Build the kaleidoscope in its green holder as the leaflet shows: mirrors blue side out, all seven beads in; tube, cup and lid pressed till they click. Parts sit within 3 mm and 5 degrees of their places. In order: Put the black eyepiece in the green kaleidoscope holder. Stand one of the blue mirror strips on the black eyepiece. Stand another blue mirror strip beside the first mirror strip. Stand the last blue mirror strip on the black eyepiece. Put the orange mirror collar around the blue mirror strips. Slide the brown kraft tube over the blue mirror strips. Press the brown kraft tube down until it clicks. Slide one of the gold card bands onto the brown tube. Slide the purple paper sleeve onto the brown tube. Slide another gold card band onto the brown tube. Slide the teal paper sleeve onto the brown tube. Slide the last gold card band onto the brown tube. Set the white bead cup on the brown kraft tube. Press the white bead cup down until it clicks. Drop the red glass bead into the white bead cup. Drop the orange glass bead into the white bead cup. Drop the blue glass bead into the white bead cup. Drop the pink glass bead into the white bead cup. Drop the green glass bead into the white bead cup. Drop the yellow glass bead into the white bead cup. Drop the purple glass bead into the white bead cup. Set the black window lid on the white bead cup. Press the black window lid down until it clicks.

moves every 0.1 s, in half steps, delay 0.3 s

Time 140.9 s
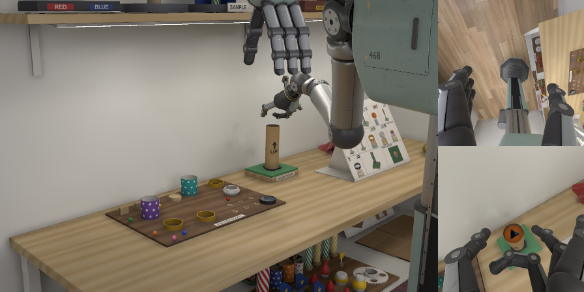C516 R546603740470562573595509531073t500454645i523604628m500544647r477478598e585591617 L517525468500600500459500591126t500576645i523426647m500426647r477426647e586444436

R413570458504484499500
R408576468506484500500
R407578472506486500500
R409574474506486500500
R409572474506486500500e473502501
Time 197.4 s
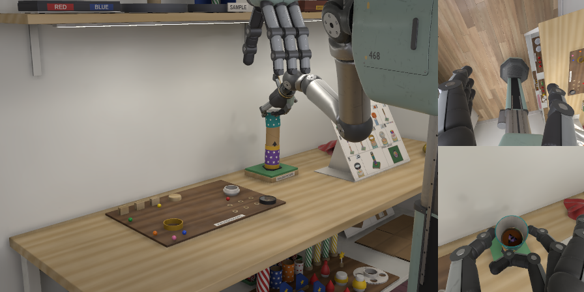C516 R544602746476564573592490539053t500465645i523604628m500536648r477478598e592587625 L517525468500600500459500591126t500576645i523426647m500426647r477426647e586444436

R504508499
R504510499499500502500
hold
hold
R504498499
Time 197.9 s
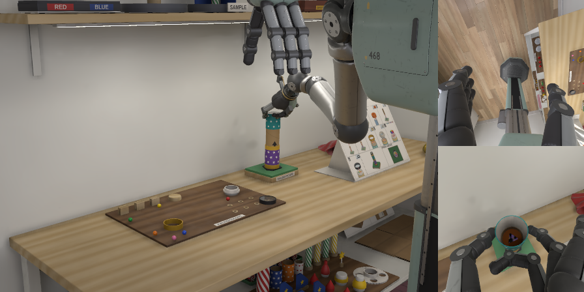C516 R544605746472564571592497539053t500465645i523604628m500536648r477478598e589587625 L517525469500600500459500591126t500576645i523426647m500426647r477426647e586444436

hold
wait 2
R502522499
R502546499
R502558499
R502556499
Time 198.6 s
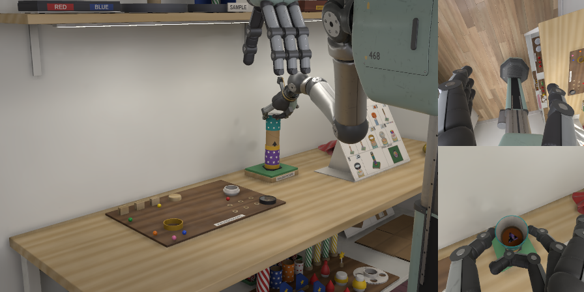C516 R545606746471564571592498539053t500465645i523604628m500536648r477478598e589588625 L517525469500600500459500591126t500576645i523426647m500426647r477426647e586444436

R504544499
R504528499
R501512498
hold
hold
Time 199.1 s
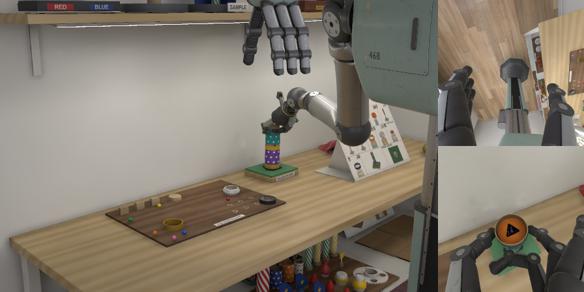C516 R545620746472564571592498539053t500465645i523604628m500536647r477478598e590589622 L517525469500600500459500591126t500576645i523426647m500426647r477426647e586444437

hold
Rt500493500m500504500
hold
Rm500504500
Rt500493500m500504500
Rt500494500
hold
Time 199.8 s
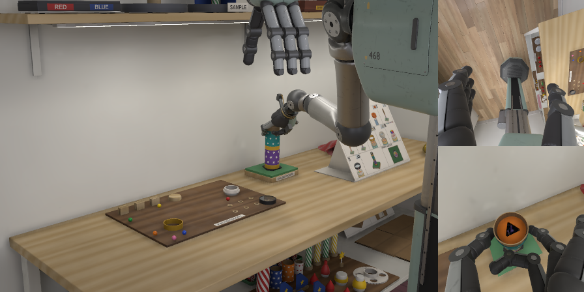C516 R545621746472564571592498539058t500462645i523604628m500538648r477478598e590589621 L517525469500600500459500591126t500576645i523426647m500426647r477426647e586444437

Rm500502500
hold
Rm500502499
hold
Rm500502499
hold
R505496496
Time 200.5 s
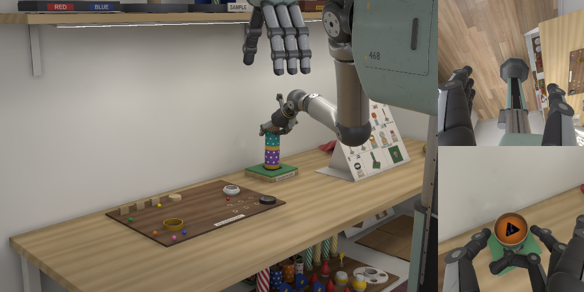C516 R545621746472564571592498539070t500454645i523604628m500543647r477478598e590589621 L517525469500600500459500591126t500576645i523426647m500426647r477426647e586444437

R512482478e513504486
R519466455e518510468
R519458434498498501500e514514453
R507462421
R473486412493494498500
R437514408490490494500
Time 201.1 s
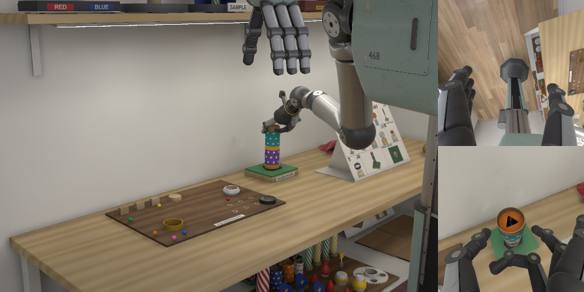C516 R547616740472565571592498539072t500454645i523604628m500544646r477478598e593590618 L517525469500600500459500591126t500576645i523426647m500426647r477426647e586444437

R420526406488490495500e489514453
R418530407488490495500e494510458
R419530404489490497500e497506459
R423528405491490496500e505504465
R423528403491488496500e514500475
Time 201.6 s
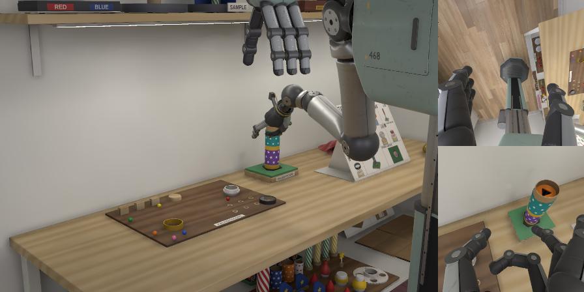C516 R533617715469571564589498545072t500454645i523604628m500544646r477478598e591594603 L517525468500600500459500591126t500576645i523426647m500426647r477426647e586444437

R425528403491488498500e521496488
R424530399494490500500
R426530400496490499500
R428530398496490499500e524490533
R429530395498490501500e515490548
